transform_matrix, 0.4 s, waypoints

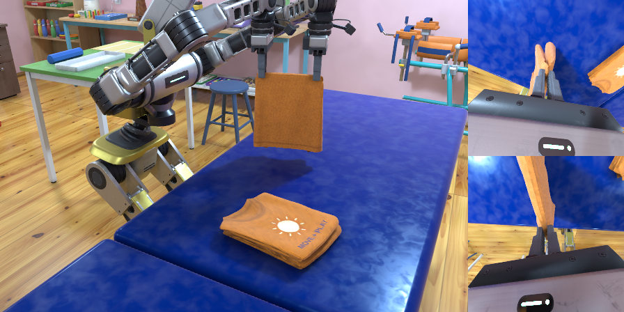R 352 108 283, 0 1 -100, 28 -96 0, 8. L 508 155 283, 0 0 -100, 28 -96 0, 7. Base. Camera 922 -1038 615, -46 78 -43, 87 50 -1
right matrix: 0.959 0.285 0.002 0.352 0.285 -0.959 0.006 0.108 0.004 -0.005 -1.000 0.283; gripper: 0.008
left matrix: 0.959 0.283 0.004 0.508 0.283 -0.959 0.000 0.155 0.004 0.001 -1.000 0.283; gripper: 0.007
base: 0.000 0.000 0.000

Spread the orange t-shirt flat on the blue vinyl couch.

right matrix: 0.878 0.479 0.002 0.354 0.479 -0.878 0.003 0.063 0.003 -0.002 -1.000 0.293; gripper: 0.006
left matrix: 0.879 0.477 0.005 0.497 0.477 -0.879 0.000 0.144 0.004 0.002 -1.000 0.289; gripper: 0.005
